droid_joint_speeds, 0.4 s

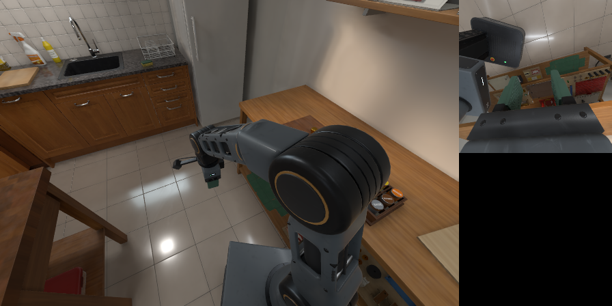R joints -44 15 111 0 54 -71, 354 287 1042, 0 0 -100, 90 43 0, 52. Torso joints 543. Base. Camera 18 177 1569, 66 8 -75, 13 -99 0

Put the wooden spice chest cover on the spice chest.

[0.00, 0.00, 0.00, 0.00, 0.00, 0.00, 0.44, 0.000, 0.074, -0.009, -0.612]
